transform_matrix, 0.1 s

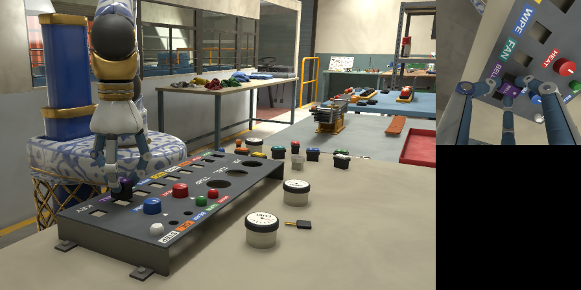R 375 -360 88, -1 -1 -100, 100 -1 -1, 28, tips 0 -22 146, 19 11 146, -19 10 147. Base. Camera 847 -855 322, -46 85 -24, 88 48 1
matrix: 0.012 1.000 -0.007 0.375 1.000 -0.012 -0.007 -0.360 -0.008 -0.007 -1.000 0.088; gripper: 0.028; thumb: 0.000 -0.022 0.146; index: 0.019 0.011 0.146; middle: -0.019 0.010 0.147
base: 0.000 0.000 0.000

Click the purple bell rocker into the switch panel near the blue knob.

matrix: -0.005 1.000 0.027 0.375 1.000 0.006 -0.020 -0.360 -0.020 0.027 -0.999 0.084; gripper: 0.013; thumb: 0.000 -0.016 0.143; index: 0.007 0.005 0.141; middle: -0.007 0.005 0.142
